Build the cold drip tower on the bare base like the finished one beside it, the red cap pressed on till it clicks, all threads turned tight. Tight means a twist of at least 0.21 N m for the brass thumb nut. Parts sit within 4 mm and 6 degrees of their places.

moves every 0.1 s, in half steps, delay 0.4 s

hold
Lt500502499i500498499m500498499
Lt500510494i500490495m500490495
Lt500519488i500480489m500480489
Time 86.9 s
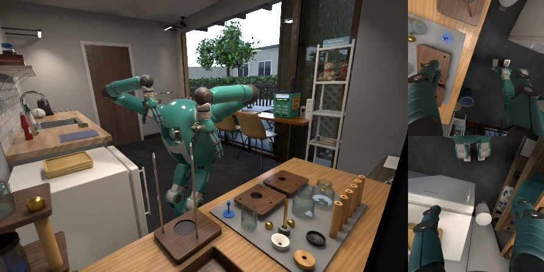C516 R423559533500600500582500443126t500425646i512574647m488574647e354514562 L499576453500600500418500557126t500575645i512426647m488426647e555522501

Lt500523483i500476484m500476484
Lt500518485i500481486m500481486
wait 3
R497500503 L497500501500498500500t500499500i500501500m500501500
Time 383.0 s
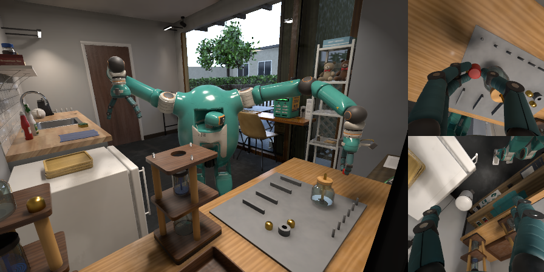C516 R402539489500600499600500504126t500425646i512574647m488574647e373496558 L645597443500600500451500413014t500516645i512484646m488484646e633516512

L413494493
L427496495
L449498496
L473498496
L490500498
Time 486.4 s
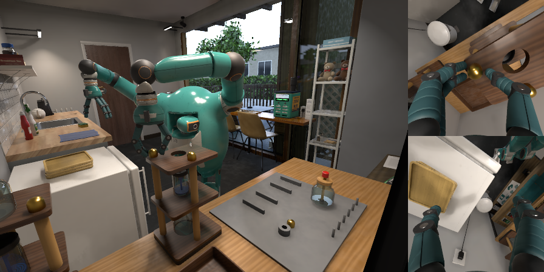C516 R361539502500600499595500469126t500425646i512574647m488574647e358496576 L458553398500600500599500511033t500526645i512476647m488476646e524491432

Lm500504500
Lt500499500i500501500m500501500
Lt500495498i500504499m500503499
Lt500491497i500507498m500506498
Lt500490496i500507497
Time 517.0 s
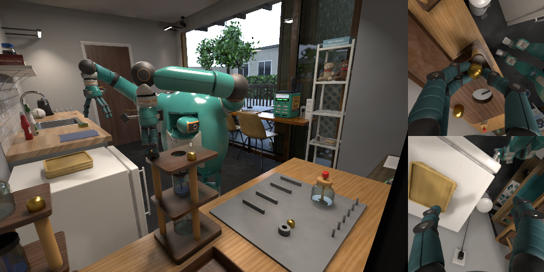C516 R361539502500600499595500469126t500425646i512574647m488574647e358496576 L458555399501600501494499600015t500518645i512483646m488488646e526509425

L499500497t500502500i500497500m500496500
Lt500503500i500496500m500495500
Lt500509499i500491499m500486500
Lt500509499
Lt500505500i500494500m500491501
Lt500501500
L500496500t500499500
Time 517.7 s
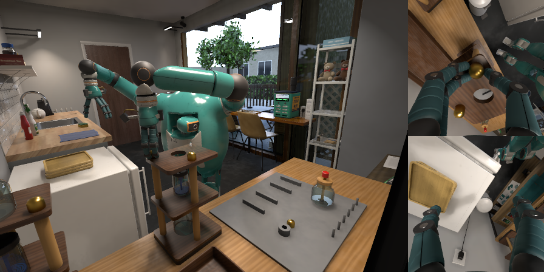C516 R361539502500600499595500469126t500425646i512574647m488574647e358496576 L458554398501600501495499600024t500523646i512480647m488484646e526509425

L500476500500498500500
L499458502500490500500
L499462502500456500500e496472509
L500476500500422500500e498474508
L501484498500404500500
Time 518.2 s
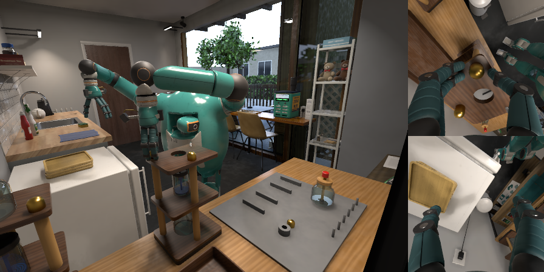C516 R361539502500600499595500469126t500425646i512574647m488574647e358496576 L458554398501600501495499600041t500530645i512472647m488472647e526509425

L500484500500398500500
L500484500500396500500
L500486500500396500500
L500486500500396500500
L500484500500398500500
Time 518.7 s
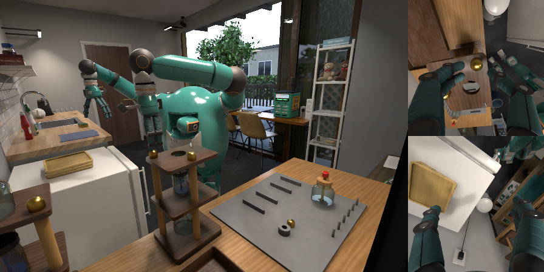C516 R361539502500600499595500469126t500425646i512574647m488574647e358496576 L458546398500600501446500584041t500530645i512472647m488472647e525503427

L500486500500402500500
L500488500501408498500
L499490502501430498500
L499494502500452500500
L500496500500476500500
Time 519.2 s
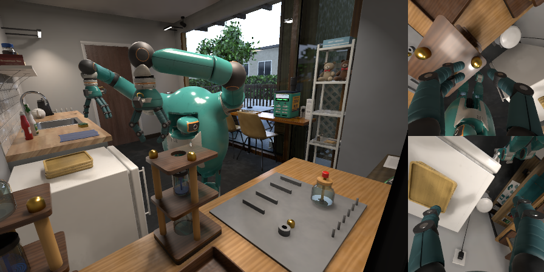C516 R361539502500600499595500469126t500425646i512574647m488574647e358496576 L458542398500600500400500502041t500530645i512472647m488472647e525499429

hold
L500500500500500500500
hold
L502496501
L506474501500494500500
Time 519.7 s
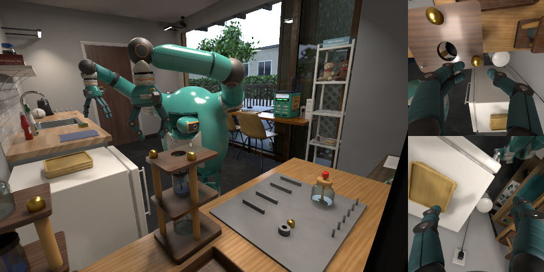C516 R361539502500600499595500469126t500425646i512574647m488574647e358496576 L458540398500600500415501447041t500530645i512472647m488472647e524496430

L517456501500486500500
L549468503500480500500e545476508
L582492505500476500500
L599512504500474500500
L601528505500476500500
L599530506500478500500
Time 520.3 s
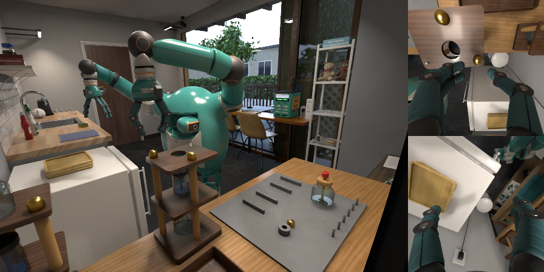C516 R361539502500600499595500469126t500425646i512574647m488574647e358496576 L460534398500600500418501443041t500530645i512472647m488472647e524494431

L599530506500478500500
L601530505501478498500
L600530507503478499500
L600532507502478501500
L599530504500478500500e582512542
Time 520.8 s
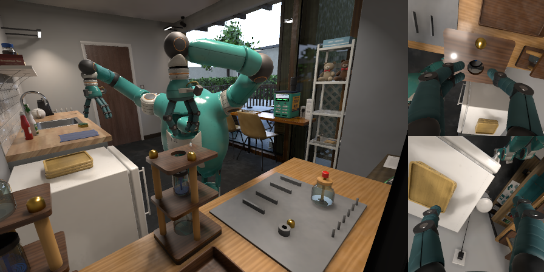C516 R361539502500600499595500469126t500425646i512574647m488574647e358496576 L485538400500600500433500426041t500530645i512472647m488472647e551494433

L599530504500478500500e576512546
L601530505500478500500e570514548
L600530507501478498500e565516550
L599530506501478498500e560516552
L599530504500478500500e556516555
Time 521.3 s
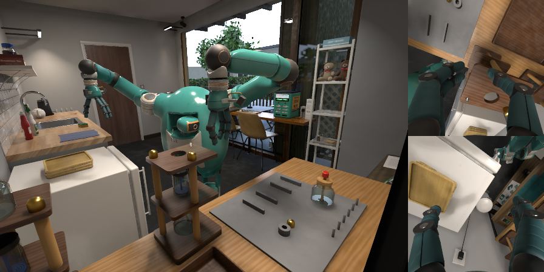C516 R361539502500600499595500469126t500425646i512574647m488574647e358496576 L513546402500600500451500413041t500530645i512472647m488472647e576498442

L599530506500480500500e549514556
L600532507500478500500
L597534505500478500500
L592544505501476498500
L584558504501474498500
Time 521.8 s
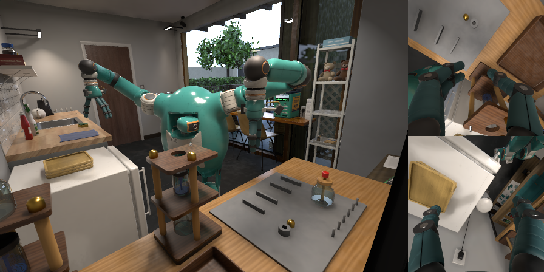C516 R361539502500600499595500469126t500425646i512574647m488574647e358496576 L541555404500600500470500405041t500530645i512472647m488472647e594503456

L569574503498474499500
L554588503498474499500
L532596502500474500500
L518600499500476500500
L507604499500478500500
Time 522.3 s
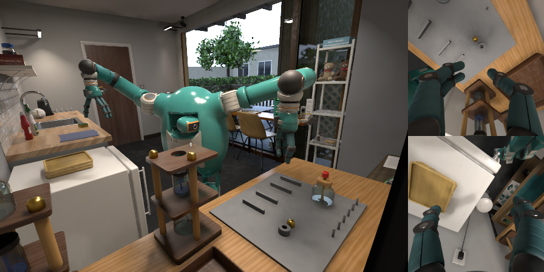C516 R361539502500600499595500469126t500425646i512574647m488574647e358496576 L567567406500600501492501400041t500530645i512472647m488472647e604506470

L500604500498478499500
L498598499498480499500
L500590500500482500500
L500568500500484500500e489514471
L500544500500490500500e492506479
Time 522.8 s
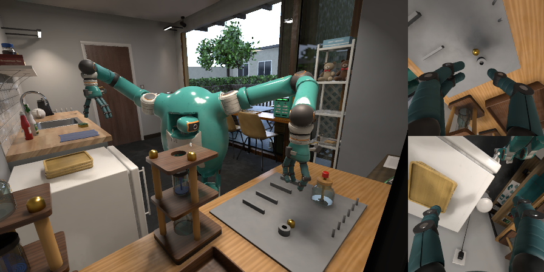C516 R361539502500600499595500469126t500425646i512574647m488574647e358496576 L576593406500600501516501401040t500530645i512472647m488472647e605509470

L498520499
hold
hold
hold
hold
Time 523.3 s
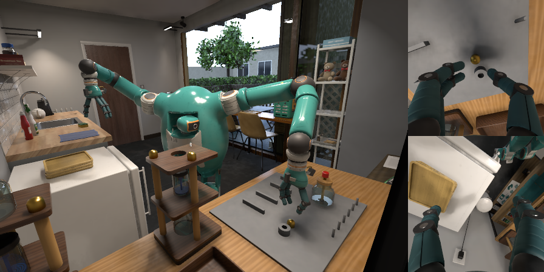C516 R361539502500600499595500469126t500425646i512574647m488574647e358496576 L576614406500600500531500405040t500530645i512472647m488472647e602514462

hold
L502522501498498499500
L502544501
L502558501
L500560500
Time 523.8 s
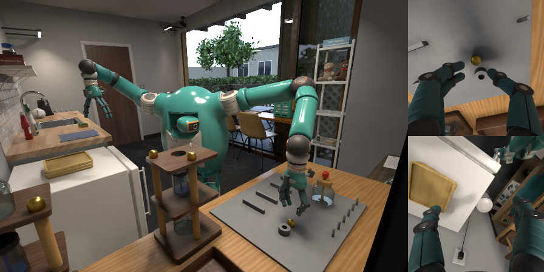C516 R361539502500600499595500469126t500425646i512574647m488574647e358496576 L575615406500600500531500405040t500530645i512472647m488472647e601514462

L500550500
L500534500
L500518500
L500506500
hold
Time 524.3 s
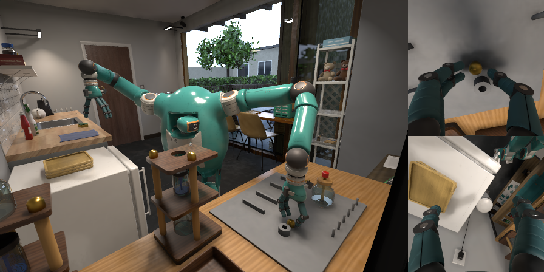C516 R361539502500600499595500469126t500425646i512574647m488574647e358496576 L576628406500600500532500405040t500530645i512472647m488472647e599519457

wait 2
Lt500495500i500505500m500506500
hold
Li500505500m500506500
Lt500496500i500505500m500506500
Lt500496500i500505500m500506500
Lt500496500i500505500m500506500
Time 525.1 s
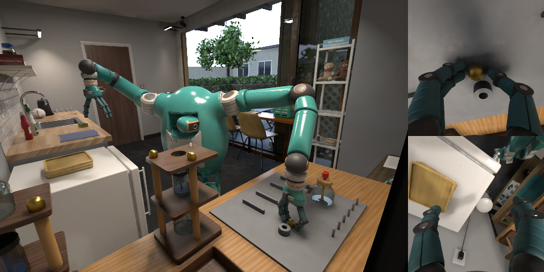C516 R361539502500600499595500469126t500425646i512574647m488574647e358496576 L576632406500600500532499405039t500529645i512472647m488473647e598521455

Lt500496500i500505500m500506500
Lt500496500i500505500m500501499
Lt500501500i500505500
Lt500501500i500505500m500500499
Lt500498500i500501500m500502500
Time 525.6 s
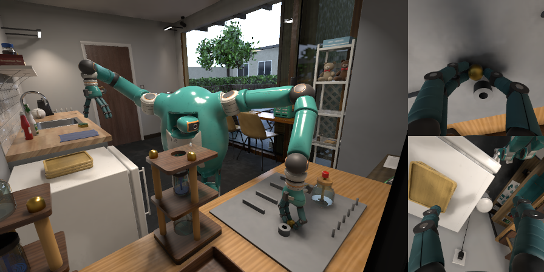C516 R361539502500600499595500469126t500425646i512574647m488574647e358496576 L576632406500600500532499405023t500522645i512480647m488482647e598521455

Lt500488497i500506498m500508498
Lt500481493i500510495m500513495
Lt500485494i500510496m500511496
L500488500t500484493i500511495m500513495
L500464500i500512495m500514495
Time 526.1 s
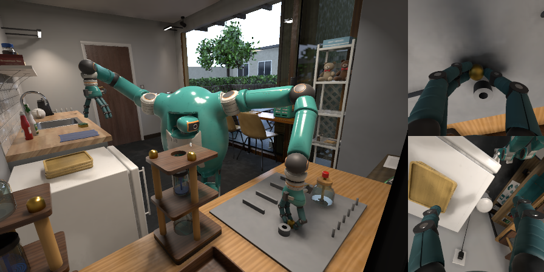C516 R361539502500600499595500469126t500425646i512574647m488574647e358496576 L576632406500600500532499405021t500522646i512486647m488482647e598521455

L500438500500498500500t500484493
L500416500500492500500
L500402500500486500500t500481492i500514494m500516494
L500396500500484500500t500479490i500516493m500518493
L499396502502482501500
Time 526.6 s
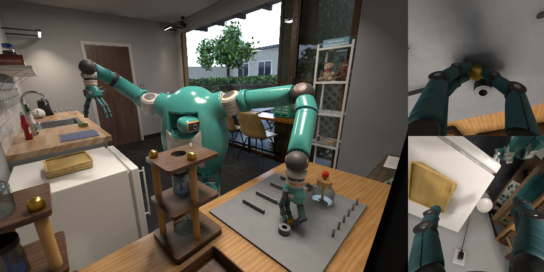C516 R361539502500600499595500469126t500425646i512574647m488574647e358496576 L576628406500600500532500405017t500518645i512486646m488483646e599519457

L499392502502482501500
L492394503500482500500m500518492
L481396502500480500500
L463402503502478501500
L443414504502478501500
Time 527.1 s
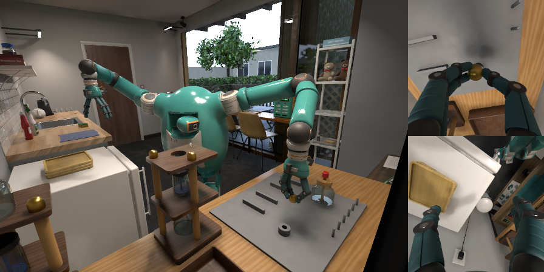C516 R361539502500600499595500469126t500425646i512574647m488574647e358496576 L576602406500600499544499410016t500518645i512486646m488483646e604511468

L424426507500478500500
L412442510500480500500
L405454509500480500500
L401462509502480501500e465486453
L398466510502482501500e458482448
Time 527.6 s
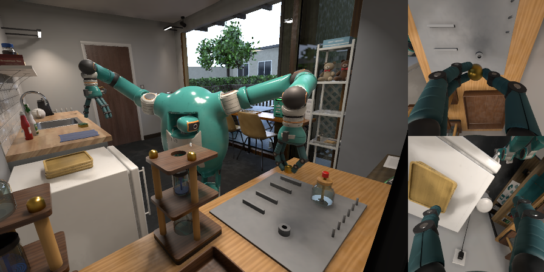C516 R361539502500600499595500469126t500425646i512574647m488574647e358496576 L568574407500600500560500420016t500518645i512486646m488483646e605507472

L398466510500482500500e454480448
L398468510500482500500e448480445
L398464510499482502500
L398468510501482503500
L399464508501482503500
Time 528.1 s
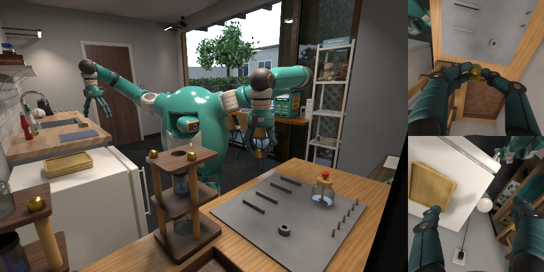C516 R361539502500600499595500469126t500425646i512574647m488574647e358496576 L542561410501600500574499433016t500518645i512486646m488483646e597504460

L398466510500480500500
L398466510500480500500
L403468510500482500500e419470469
L407470510500484500500
L423474509499486502500
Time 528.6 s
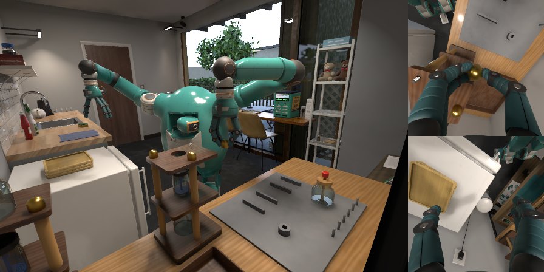C516 R361539502500600499595500469126t500425646i512574647m488574647e358496576 L514552412500600500585499447016t500518645i512486646m488483646e580498445

L445482505501490503500
L468488503
L488494501500498500500
L500498500
hold
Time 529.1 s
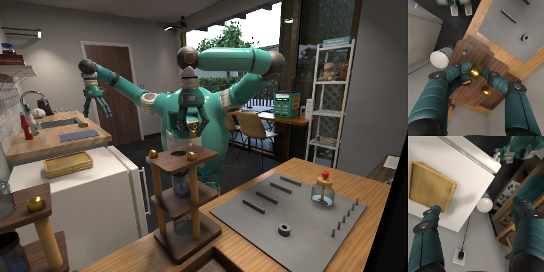C516 R361539502500600499595500469126t500425646i512574647m488574647e358496576 L488544415501600500592499461016t500518645i512486646m488483646e559491436

hold
hold
L508510517
L514518531
L515524534
L513526530
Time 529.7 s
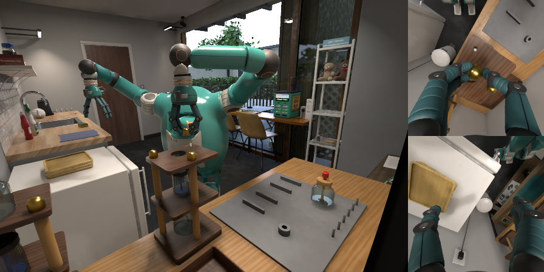C516 R361539502500600499595500469126t500425646i512574647m488574647e358496576 L484542415501600500593499464016t500518645i512486646m488483646e555490436

L507526519502500501500
L501524507
L499514502
L500504500
hold
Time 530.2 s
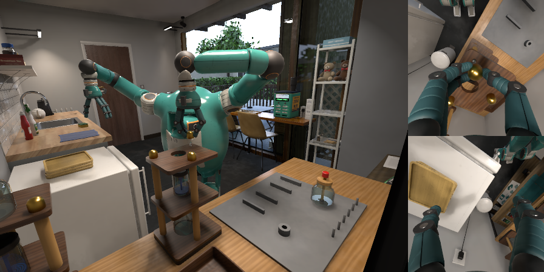C516 R361539502500600499595500469126t500425646i512574647m488574647e358496576 L487547422501600500593499464016t500518645i512486646m488483646e559491437

hold
L500508500
L500516500
L500518500
L500524500
L501524498
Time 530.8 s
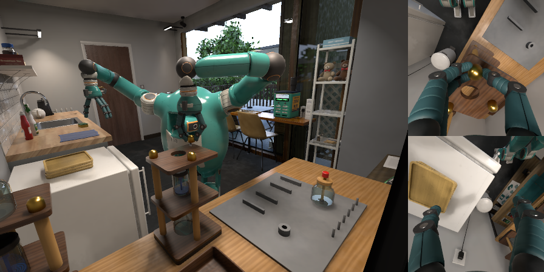C516 R361539502500600499595500469126t500425646i512574647m488574647e358496576 L487550423500600500593500464016t500518645i512486646m488483646e560493436

hold
Lt500477490m500515495
hold
L501516498
L501502498
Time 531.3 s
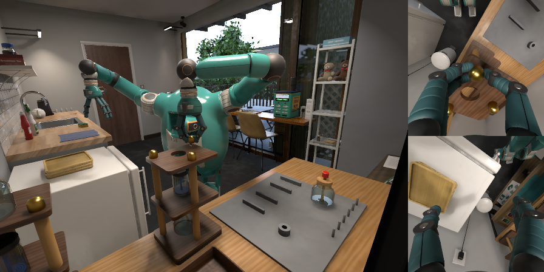C516 R361539502500600499595500469126t500425646i512574647m488574647e358496576 L487552423500600500593500464015t500519645i512488645m488486644e560493436

L500486500
L500476500
L500468500
L499480502i500516493m500517493
hold
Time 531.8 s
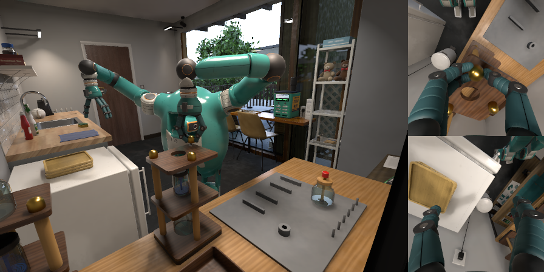C516 R361539502500600499595500469126t500425646i512574647m488574647e358496576 L487551423500600501593500464016t500519645i512487645m488485645e560494436

hold
L501500498
hold
hold
L493500486
